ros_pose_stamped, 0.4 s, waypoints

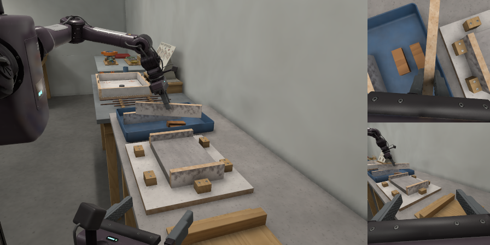R 339 -375 181, 70 71 -7, 71 -69 11, 110. L 571 361 119, 34 -16 -93, -42 -91 0, 19. Base. Camera 259 -733 490, 31 88 -37, 95 -33 2
right_pose: {position: {x: 0.3393, y: -0.3746, z: 0.1805}, orientation: {x: -0.659, y: -0.319, z: -0.642, w: 0.227}}
right_gripper: {position: 0.1100}
left_pose: {position: {x: 0.5715, y: 0.3606, z: 0.1188}, orientation: {x: 0.959, y: -0.211, z: 0.185, w: 0.043}}
left_gripper: {position: 0.0186}
base: {forward: 0.0000, left: 0.0000, turn_left: 0.000}

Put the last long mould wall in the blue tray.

right_pose: {position: {x: 0.3391, y: -0.3741, z: 0.1807}, orientation: {x: -0.658, y: -0.319, z: -0.643, w: 0.227}}
left_pose: {position: {x: 0.5401, y: 0.4791, z: 0.1050}, orientation: {x: 0.981, y: 0.010, z: 0.191, w: -0.002}}
left_gripper: {position: 0.0000}
